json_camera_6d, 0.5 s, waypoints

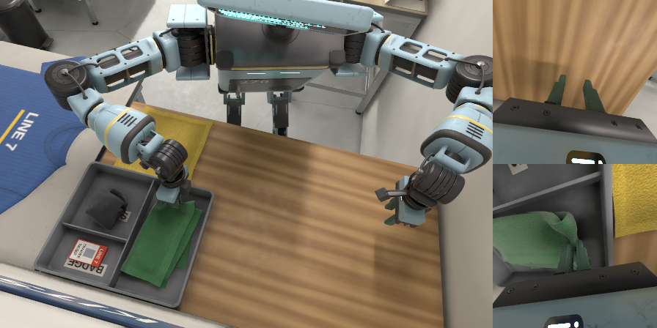R -206 113 891, -9 61 79, 23 -76 61, 7. L 389 136 814, -6 47 88, 24 -85 47, 34. Base. Camera 1698, 5 -46 -89
{"right": {"position": [-0.206, 0.113, 0.891], "rotation": [-0.968, -0.239, 0.073, 0.233, -0.756, 0.612], "gripper": 0.007}, "left": {"position": [0.389, 0.136, 0.814], "rotation": [-0.968, -0.244, 0.063, 0.245, -0.851, 0.465], "gripper": 0.034}, "base": [0.000, 0.000, 0.000]}

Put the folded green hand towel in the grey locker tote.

{"right": {"position": [-0.198, 0.085, 0.848], "rotation": [-0.970, -0.232, 0.068, 0.225, -0.763, 0.606], "gripper": 0.041}, "left": {"position": [0.312, 0.061, 0.860], "rotation": [-0.984, -0.171, -0.053, 0.125, -0.867, 0.483], "gripper": 0.070}, "base": [0.000, 0.000, 0.000]}
